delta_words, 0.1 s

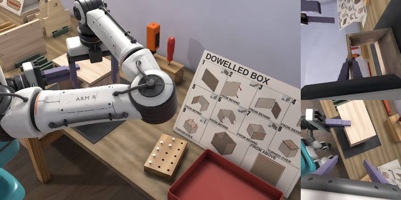R -159 583 767, -7 98 19, 94 0 34, 104. L -252 646 918, 90 -1 45, 1 100 1, 12. Base. Camera 812, 1 65 76, 100 -1 0

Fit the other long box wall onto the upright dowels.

R away 1 L down 7 away 1 tipnear 1 open 20 B500500500
